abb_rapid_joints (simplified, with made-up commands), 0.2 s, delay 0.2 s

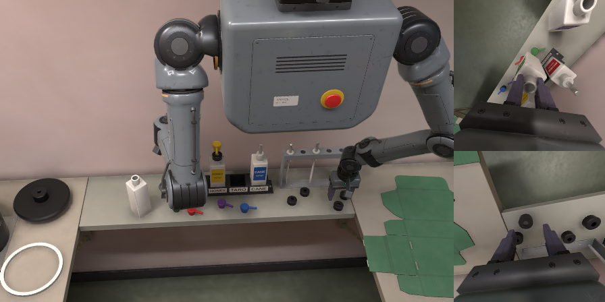R joints -10 37 -44 80 -17 -41 66, 223 -281 69, 10 0 -100, 1 100 0, 55. L joints -27 0 11 110 -40 -82 -36, 256 271 229, 0 0 -100, 91 41 0, 27. Torso joints 764. Base. Camera -805 222 1336, 71 -6 -70, -8 -100 1
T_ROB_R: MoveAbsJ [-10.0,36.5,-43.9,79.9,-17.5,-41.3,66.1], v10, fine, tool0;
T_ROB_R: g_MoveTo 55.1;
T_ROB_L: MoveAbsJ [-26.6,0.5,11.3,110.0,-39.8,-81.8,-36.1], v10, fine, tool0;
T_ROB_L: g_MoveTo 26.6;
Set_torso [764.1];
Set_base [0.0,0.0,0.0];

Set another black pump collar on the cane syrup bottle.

T_ROB_R: MoveAbsJ [-9.3,35.9,-44.1,76.7,-17.3,-39.6,65.2], v80, fine, tool0;
T_ROB_L: MoveAbsJ [-13.6,2.1,2.9,100.2,-36.0,-85.9,-33.3], v300, fine, tool0;
T_ROB_L: g_MoveTo 0.2;
Set_base [0.0,-0.1,0.0];
